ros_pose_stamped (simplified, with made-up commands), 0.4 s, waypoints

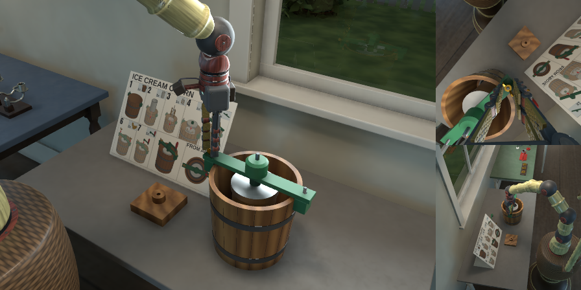R 484 -311 262, 1 1 -100, 73 69 1, 24. Base. Camera -211 -704 809, 73 40 -56, 49 -87 2
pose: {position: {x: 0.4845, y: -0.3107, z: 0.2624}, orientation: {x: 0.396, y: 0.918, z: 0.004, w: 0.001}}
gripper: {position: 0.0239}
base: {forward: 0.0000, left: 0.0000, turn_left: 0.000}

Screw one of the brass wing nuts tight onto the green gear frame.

pose: {position: {x: 0.4830, y: -0.3116, z: 0.2630}, orientation: {x: 0.397, y: 0.918, z: 0.004, w: 0.001}}
gripper: {position: 0.0004}
base: {forward: 0.0000, left: 0.0002, turn_left: 0.000}
